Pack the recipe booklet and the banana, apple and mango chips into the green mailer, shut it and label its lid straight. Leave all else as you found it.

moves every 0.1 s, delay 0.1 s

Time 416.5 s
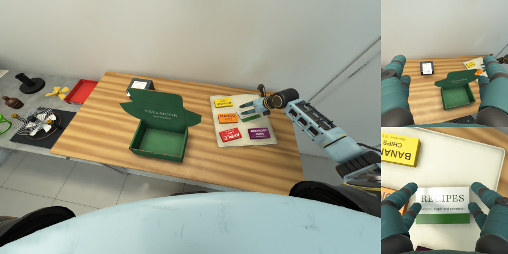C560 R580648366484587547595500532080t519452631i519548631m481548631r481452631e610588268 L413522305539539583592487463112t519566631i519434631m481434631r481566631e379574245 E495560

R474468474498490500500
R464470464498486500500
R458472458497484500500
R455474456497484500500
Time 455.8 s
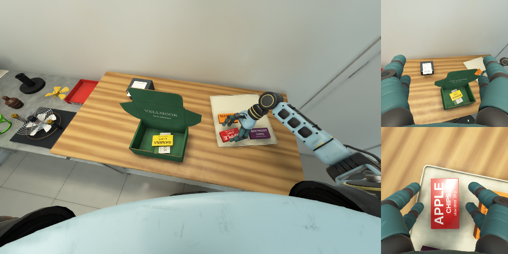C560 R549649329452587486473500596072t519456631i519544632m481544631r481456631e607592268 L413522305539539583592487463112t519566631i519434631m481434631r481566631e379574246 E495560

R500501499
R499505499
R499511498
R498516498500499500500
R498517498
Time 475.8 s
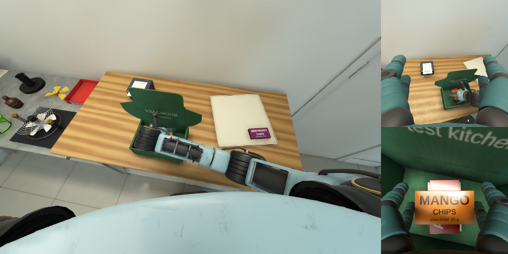C560 R466646324498587550600500504110t519437631i519563631m481557634r481442633e541607276 L413522305539539583592487463112t519566631i519434631m481434631r481566631e379574246 E495560

Rm500501500r500499500
Rr500499499
Rm500502499r500498499
Rm500502499r500497499
Rm500503498r500497498
R501497499m500503498r500497498 L502501500500501501500
R501487497 L502509505499504503500
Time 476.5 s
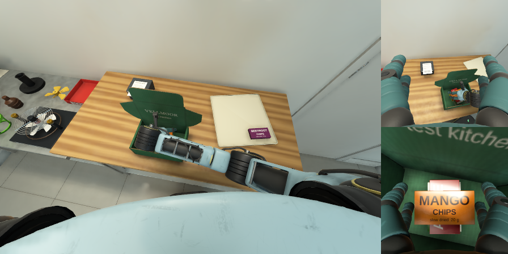C560 R466646324498587550600500504111t519437631i519563631m481560633r481439632e541607276 L413522305539539583592487463112t519566631i519434631m481434631r481566631e379574246 E495560

R501476494500499500500m500502499 L503520511497509505500
R501468490500496500500 L504532518496514508500
R502466488500493500500 L505539522495517510500
R503468486500490499500 L506544525495519512500
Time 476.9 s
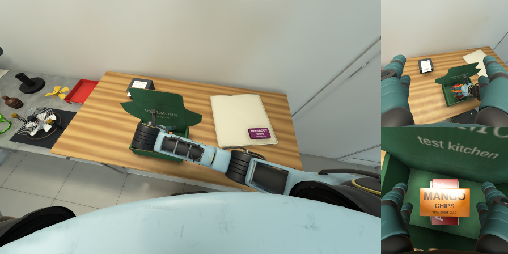C560 R466640323497587550600500506111t519437631i519563631m481563631r481437631e541607277 L414527308544543579589490455112t519566631i519434631m481434631r481566631e381577246 E495560

R505471484500488499500 L506545526494519512500
R506475483500485499500 L506546526494520513500
R507479483499483499500 L506546525494519513500
R507482483499482499500 L506546525494519513500
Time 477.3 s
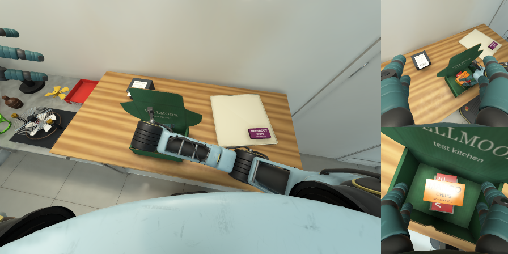C560 R467629318491587549598500519111t519437631i519563631m481563631r481437631e544607277 L416543317554555564577498436112t519566631i519434631m481434631r481566631e383580247 E495560

R508484483499481499500e516499507 L506545526494519513500
R508485482499481500500 L506545526494519512500
R508486482499480500500 L506545526494519512500
R508487482499480499500 L506545526495519513500
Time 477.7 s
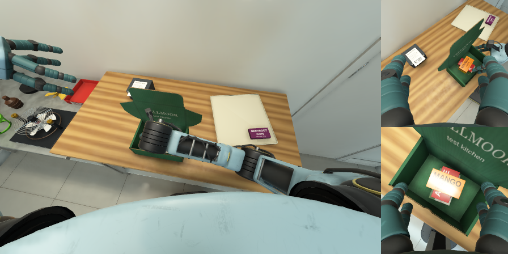C560 R469624312481587545591499540111t519437631i519563631m481563631r481437631e549608279 L417560326558567546560503420112t519566631i519434631m481434631r481566631e382578249 E495560

R508487482500480499500 L506545526495520513500
R508487482500480499500 L507545527495520513500e509493531
R508487482499480500500 L507545527494519513500e511493532
R508487483499479499500 L507545527495519513500e515494534
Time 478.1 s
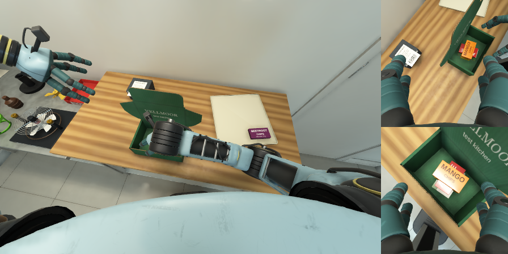C560 R472619305470587539577498563111t519437631i519563631m481563631r481437631e555608280 L419578336556579524535504407112t519566631i519434631m481434631r481566631e384576258 E495560

R508487483499479499500 L507543526495518513500e517494534
R507487482499479499500 L506538522496516511500e515492530
R507487483499481500500 L505530517497513509500e513493524
R505491488499487500500 L503518510498508506500
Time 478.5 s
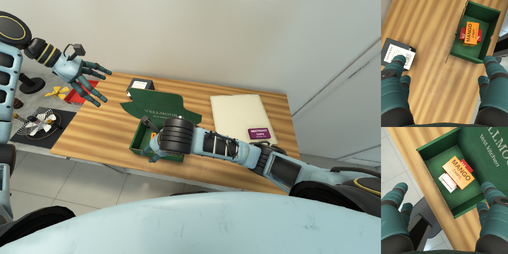C560 R473615300463588530562498579111t519437631i519563631m481563631r481437631e559607282 L421592344549586509516501401112t519566631i519434631m481434631r481566631e389574268 E495560

hold
hold
hold
hold
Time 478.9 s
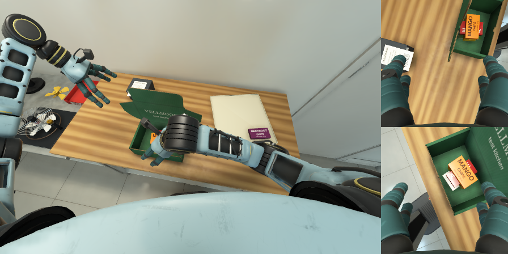C560 R474613297460588525552499585111t519437631i519563631m481563631r481437631e560606282 L421597346545589504509499400112t519566631i519434631m481434631r481566631e391573272 E495560

hold
hold
hold
L502499500
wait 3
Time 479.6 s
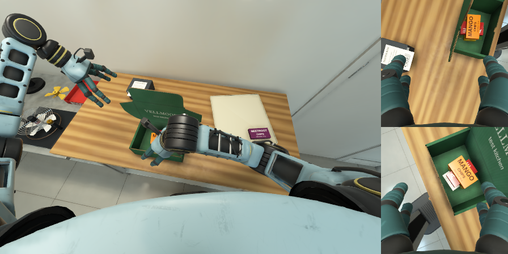C560 R474613297460588525552499585111t519437631i519563631m481563631r481437631e560606282 L421597347545589504509500400112t519566631i519434631m481434631r481566631e391573272 E495560

hold
B499503498
B496512492
B493523484
B490535477
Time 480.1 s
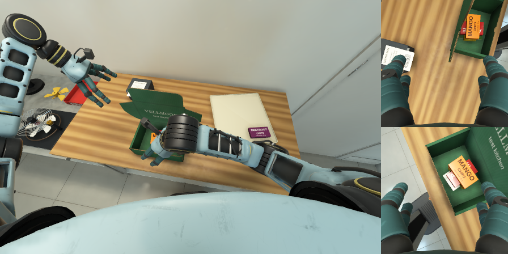C560 R474613296460588525552500585111t519437631i519563631m481563631r481437631e559606283 L421596346545589504509500400112t519566631i519434631m481434631r481566631e390573271 E495560

B488544471
B486551466
B485555463
B484557462
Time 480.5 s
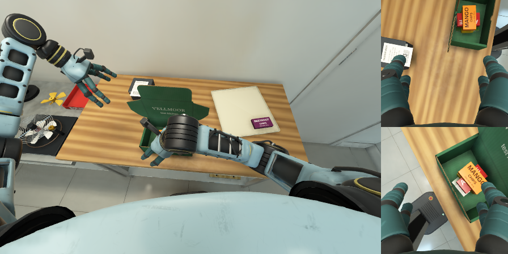C560 R474613297460588525552499585111t519437631i519563631m481563631r481437631e562606285 L421596347545589504509500400112t519566631i519434631m481434631r481566631e393573272 E495560

B485556463
B486553465
B487547469
B489538475
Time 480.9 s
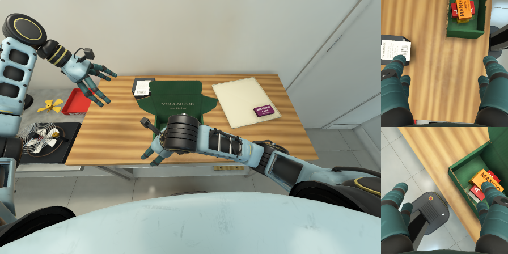C560 R474613297460588525552499585111t519437631i519563631m481563631r481437631e560606283 L421597347545589504509500400112t519566631i519434631m481434631r481566631e392573273 E495560

B492527482
B496516489
hold
hold
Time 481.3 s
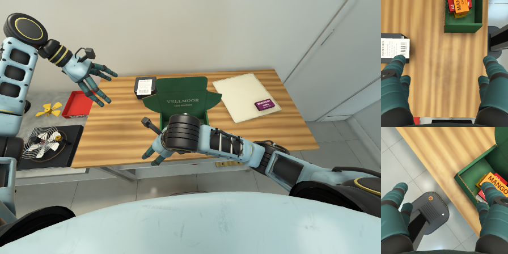C560 R475613297460588525552499585111t519437631i519563631m481563631r481437631e562606283 L422597347545589504509500400112t519566631i519434631m481434631r481566631e393573273 E495560

hold
hold
hold
hold
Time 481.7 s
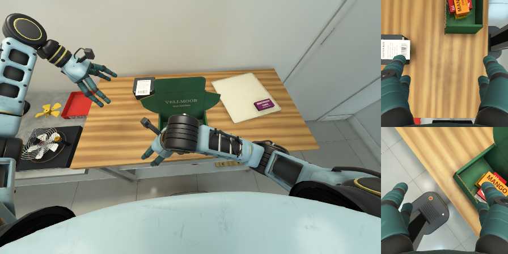C560 R474613297460588525552499585111t519437631i519563631m481563631r481437631e560606282 L421596347545589504509500400112t519566631i519434631m481434631r481566631e391573272 E495560

hold
hold
hold
hold
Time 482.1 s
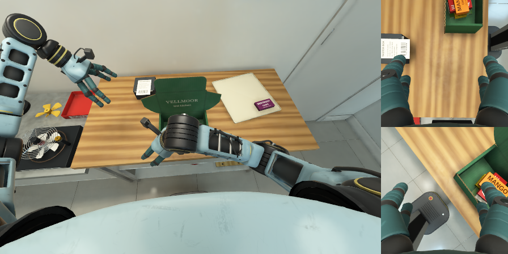C560 R474613297460588525552499585111t519437631i519563631m481563631r481437631e560606282 L421597347545589504509500400112t519566631i519434631m481434631r481566631e391573272 E495560

hold
hold
R501504499e500504500 L501503499e501504501
R502511499e500511500 L502510499e501511501
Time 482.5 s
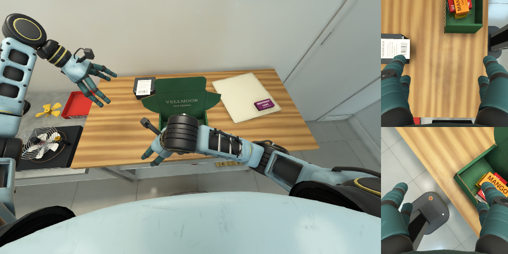C560 R474613297460588525552499585111t519437631i519563631m481563631r481437631e560606282 L421597347545589504509500400112t519566631i519434631m481434631r481566631e391573272 E495560

R502519499e500519500 L502518499e501519501
R501521499e499522501 L502521499e501522501
R501517499e499518501 L501517499e501518501
hold
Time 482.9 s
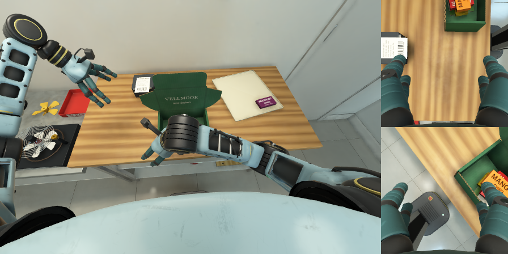C560 R474613297460588525552499585111t519437631i519563631m481563631r481437631e560605282 L421597347545589504509500400112t519566631i519434631m481434631r481566631e391572272 E495560

hold
hold
R511497507500497500500t500503500i500497500m500497500r500504500 L506499499t500497500i500504500m500504500r500496500
R521494515500494500500t500512500i500489500m500488500r500512500 L510499499t500488500i500512500m500512500r500488500
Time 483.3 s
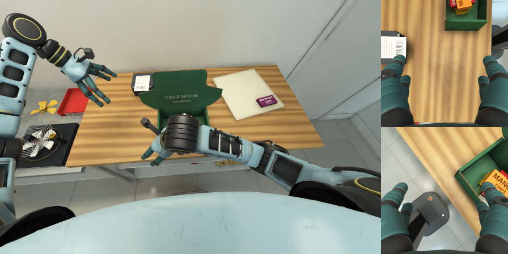C560 R474613297460588525552499585110t519437631i519563631m481563631r481437631e560606282 L421596347545589504509500400112t519566631i519434631m481434631r481566631e391573273 E495560

R534490526500491501500i500489500r500512500 L514499500t500488500i500512500m500512500r500488500
R543488532500488501500t500511500i500490500m500489500r500512500 L516499500t500489500i500511500m500511500r500489500
R548486536500487501500t500511500i500490500m500489500r500511500 L516499500t500489500i500511500m500511500r500489500
R549485537500486500500t500511500i500490500m500489500r500512500 L516498500t500489500i500511500m500511500r500489500
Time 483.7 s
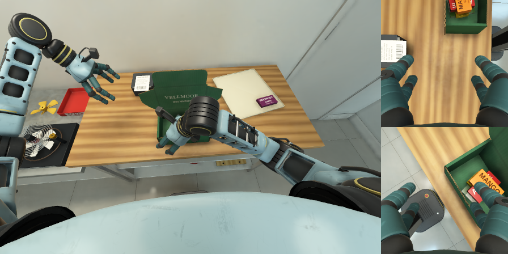C560 R486610306457588520542500591086t519450631i519552632m481551631r481450631e570605284 L425596347545589504510500400089t519553631i519447631m481447631r481553631e392574273 E495560

R549485537500487500500t500511500i500490500m500489500r500512500 L517498500t500489500i500511500m500511500r500489500
R549485537500487500500t500511500i500490500m500489500r500512500 L520498500t500489500i500511500m500511500r500489500
R549485537500487500500t500511500i500490500m500489500r500512500 L523498500t500489500i500511500m500511500r500489500
R549485537500486500500t500512500i500489500m500489500r500512500 L524498501t500489500i500511500m500511500r500489500
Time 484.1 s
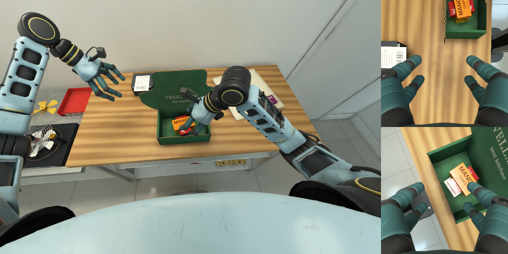C560 R502605318454588513527500596061t519464631i519540632m481538631r481464631e584599284 L431596347545589504510500400063t519539631i519459631m481459631r481541631e394575275 E495560

R548486539500486500500t500512500i500489500m500488500r500512500 L524498501t500488500i500512500m500512500r500488500
R546486540500487500500t500506500i500488500m500488500r500507500 L523498501501501500500t500488500i500512500m500512500r500488500
R542487543500487500500t500506500i500488500m500494500r500506500 L520498500t500494500i500512500m500512500r500488500
R539488545501488499500i500494499m500494499r500504499e509474517 L517498500t500495499i500506499m500506499r500494499
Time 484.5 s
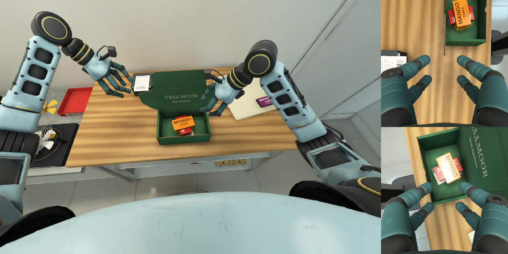C560 R517600332452588504511501599036t519476632i519528632m481525632r481475631e592593286 L439596348545589504509500400036t519525631i519472632m481472632r481528632e396576277 E495560

R535489548501488498500t500503499i500497499e506470521 L515499500
R533490549501489498500t500506498i500492497m500489497r500509498e500470524 L514499500t500493498i500508497m500508497r500492497
R527492545501490498500t500501500i500498500m500499500r500501500 L513499500t500500501i500501500m500501500r500499500
R521494537501492498500 L513498500t500495499i500509498m500509498r500491498
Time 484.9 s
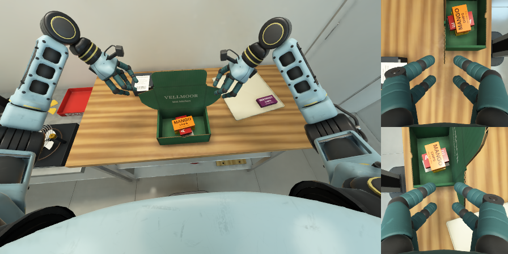C560 R528597346453588498498501600027t519480631i519522631m481520631r481479630e594584292 L443595349545589504509501400026t519521630i519478631m481478631r481522631e398576279 E495560

R513496522 L509498499t500502501i500499501m500499501r500501501
R506498510t500499500
Rt500499500
hold
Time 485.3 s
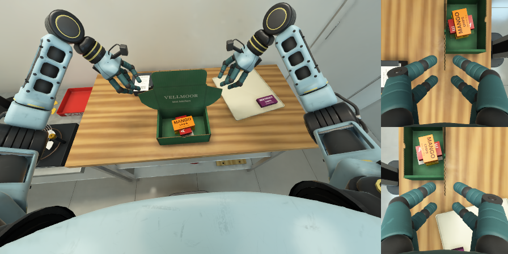C560 R534595356454589495491501600026t519480631i519521631m481521631r481479631e591578297 L447595349545589504509501400023t519520631i519481630m481481631r481519630e399576279 E495560

hold
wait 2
Lm500499500
R499499498 L499500498
hold
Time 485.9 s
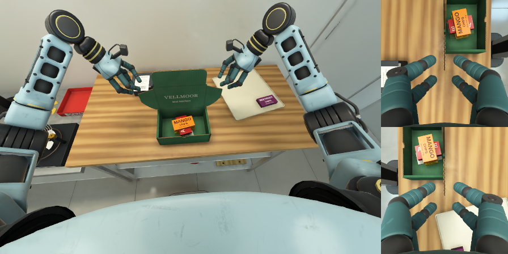C560 R534595357455589496491500600026t519479631i519521631m481521631r481479631e591578297 L447595349545589504509501400025t519521631i519480631m481479631r481520631e399576280 E495560

hold
hold
hold
R496507499t500502499i500496499m500497499r500503499 L504507499t500497499i500503499m500503499r500497499
R492515498t500508497i500488496m500488496r500511497 L508515500t500491497i500512496m500512496r500488496
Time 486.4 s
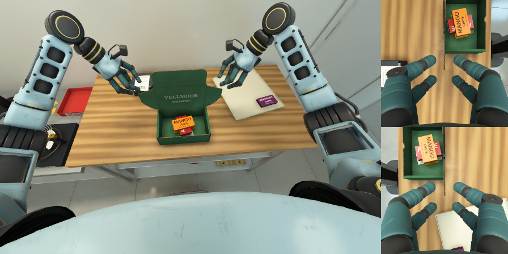C560 R534595356455589496491500600026t519479631i519521631m481521631r481479631e591578297 L447595349545589504509501400025t519521631i519480631m481479631r481520631e399576279 E495560

R488524498t500505500i500495500m500495500r500504500 L512523500t500495500i500504500m500504500r500496500
R486527498i500497501r500502501 L514527501i500502501m500502501r500498501
R486527498t500501500i500498500m500498500r500502500 L514527500t500499500i500502500m500502500r500498500
R488523498t500510496i500484494m500485494r500516494 L512523500500500500500t500490496i500515494m500515494r500485494
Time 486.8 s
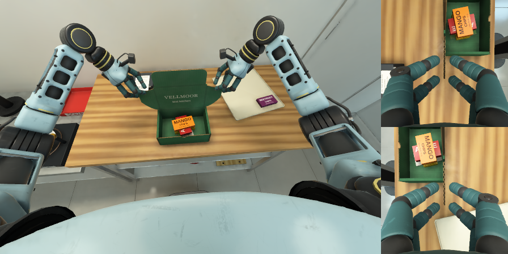C560 R530603356455589496491500600015t519484631i519515631m481515630r481484630e590581296 L451603349545589504509500400014t519515631i519485630m481484630r481515630e401579279 E495560

R492515498t500503499i500496499m500496499r500504499 L508515499t500497499i500503499m500503499r500497499
Rt500507498i500489496m500490496r500510496 Lt500493498i500510497m500510497r500490497
Rt500494503i500509503m500508503r500493503 Lt500506503i500491504m500492504r500508504
Rt500497502i500507503m500507503r500493503 Lt500501502
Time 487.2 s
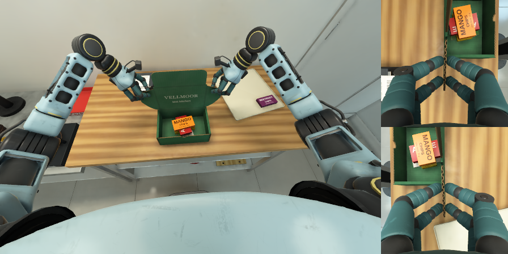C560 R527608356455589496491500600002t519490629i519507628m481508628r481491628e589584296 L453608349545589504509500400002t519510629i519492628m481491628r481509628e402582279 E495560

Rt500502500i500495499m500496499r500505499 Lt500498500i500504499m500504499r500496499
Rt500513494i500480490m500480491r500520491 Lt500487494i500520490m500520490r500480490
Rt500519490i500471482m500471483r500529483 Lt500481490i500531482m500530483r500470482
Rt500498501i500502501m500503501r500498501 Li500524485r500475485
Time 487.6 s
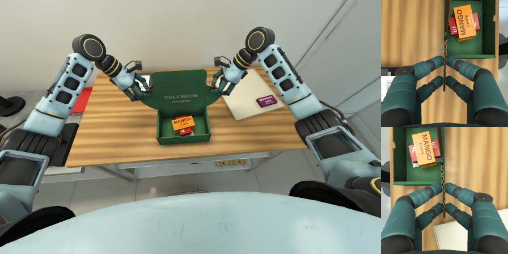C560 R527608356455589496491500600000t519492629i519506628m481507628r481493629e589584295 L453608349545589504508500400000t519508629i519494628m481493628r481507629e402582279 E495560

Rt500505499i500492497m500493497r500509496 Lt500485492i500523486m500523486r500476486
Rt500512495i500481490m500482490r500520489 Li500522487
Rt500516492i500475485m500476486r500525485
hold
Rt500515492i500477485
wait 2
R500499495500507500500 L500499495500492500500
R500499492500515500500 L501499492500484500500
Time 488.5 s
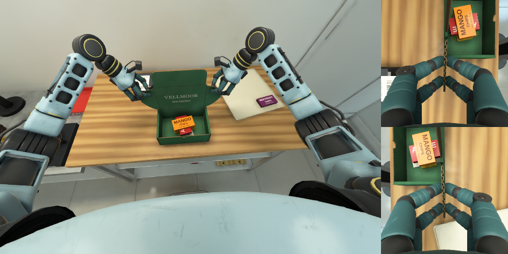C560 R527608356455589496491500600000t519492629i519505629m481506628r481493629e589584296 L453608349545589504509500400000t519507629i519494628m481493628r481506629e402582279 E495560

R500499489500521500500 L502499490500478500500
R499499488500523500500 L503499489500477500500
R499499489500524500500 L504499489500477500500
R497500490500524500500 L504500490500477500500
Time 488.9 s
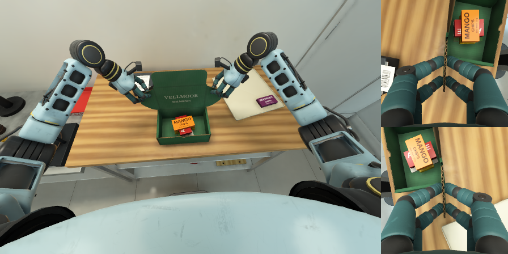C560 R527608354455589505512500599000t519492629i519505628m481506628r481493629e592586292 L454608347543589513529500404000t519507629i519494628m481493628r481506629e399584274 E495560

R497499490500524501500 L505500490500477499500
R496499490500523501500 L505499491500477499500
R495499490500523500500 L506499491500476499500
R494499490500523500500 L507499491500476500500
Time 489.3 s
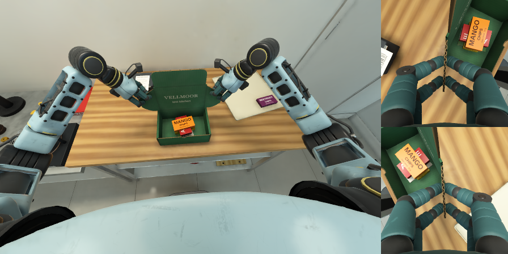C560 R526608351457589516536500593000t518492629i519505629m481507628r481494628e595589287 L454608345539589523551500414000t518507629i519494628m481493629r481506629e397586269 E495560

R494500491500524500500 L508500492500476500500e500503496
R493500491500524500500 L508500492500477500500
R493500491500524500500 L509500493500477500500
R492499492500523500500 L509500493500477500500
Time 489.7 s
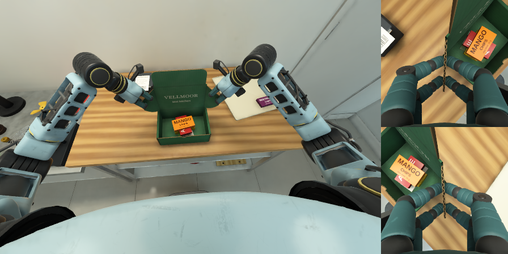C560 R525608349464589528563500578000t518492629i519505629m481507628r481494629e595591285 L457608342530589534575500434000t518507628i519494628m481493629r481506629e397588268 E495560

R492499492500523500500 L510499494500476500500
R491500493500523500500 L510500494500477500500
R491499493501523500500 L510500495500477500500
R490499494501523500500 L510500496500477500500
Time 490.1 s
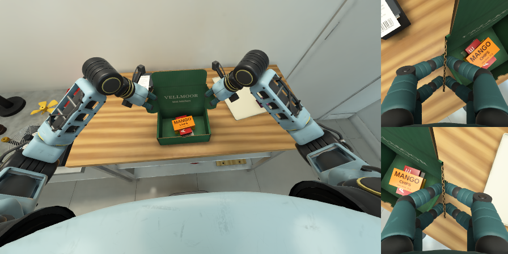C560 R523608346474589537582500558000t518492629i519505629m481507628r481494629e592594285 L459608341519589541591500458000t519507628i519494628m481493629r481506629e399590268 E495560

R490499494500523500500 L511500496500477500500
R490499495500523500500 L511499497500477500500
R490500495501523500500e479504508 L511500497501477500500
R490500495502523500500e479504508 L511500497502477500500
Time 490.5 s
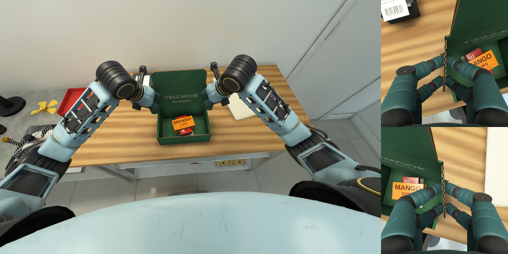C560 R520608345483589542593500537000t518492629i519505629m481507628r481494629e586596287 L461608340509589544598500480000t519507628i519494628m481493629r481506629e405593271 E495560

R490501493504522501500e481505504 L511501495504478500500
R491502491507521501500e484507500 L510502492507479501500
R493505487512516502500 L509506488512484501500
R496508484516511502500 L507509484516489501500
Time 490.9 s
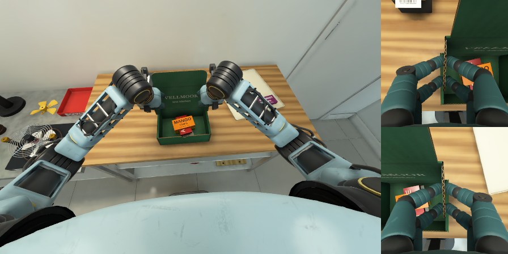C560 R517609343496587549600501507000t519492629i519505629m481507628r481494629e580598288 L465608339495587548599499510000t519507628i519494628m481493629r481506629e411595274 E495560

R499511481520504502500 L504512481520495501500
R501513479522500501500e522511469 L503514479522500502500
R502515479523497501500e524513462 L502516479523503503500e483513462
R502517480523497501500e522513457 L501518480523504504500e486514457
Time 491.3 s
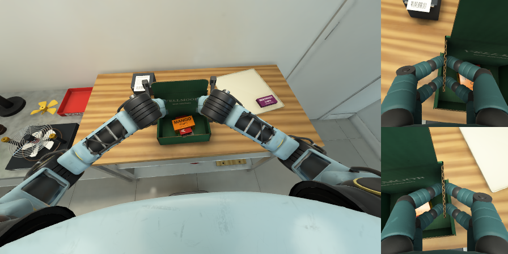C560 R517612339499575566600503498000t519492629i519505629m481507628r481494629e584602281 L466612334489575565598497520000t519507628i519494629m481493629r481506629e409599267 E495560

R502518482523497500500e520511456 L500519482523503504500e489515454
R502519483524497500500e518509455 L500520483523503504500e491512454
R502520484524497500500e515507456 L500521485523502504500e494511455
R501521485524498500500e511506457 L500523486523502504500e496509457
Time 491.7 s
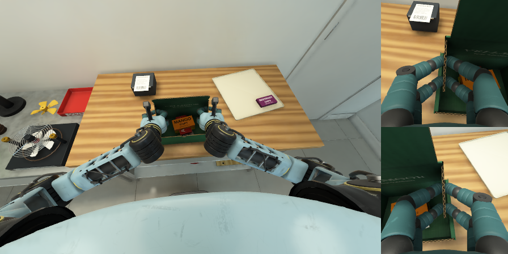C560 R518617333496554584600504502000t519492629i519505629m481507628r481494629e591606267 L466617329489555583599496515000t519507628i519494629m481493629r481506629e404604253 E495560

R501522487524498500500e505506457 L501523488524502503500e502509456
R500521489523498500500e495509444 L502522489523502503500e517515439
R500515491516498500500e492508452 L501517491516502503500e520514445
R500509493e493505469 Lt500486493i500524485m500524485r500477485e516509463
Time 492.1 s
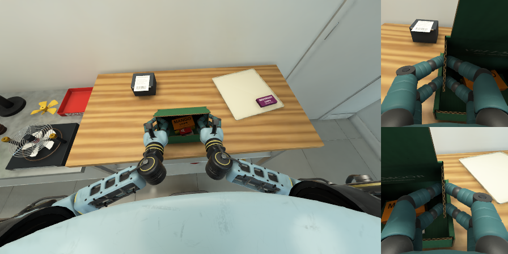C560 R518624330494529595600504506000t519492629i519506629m481507628r481494629e593608251 L467623325489530595599496513000t519507628i519494629m481493629r481506629e405607237 E495560

Rt500513493i500476485m500476485
R500501500
hold
hold
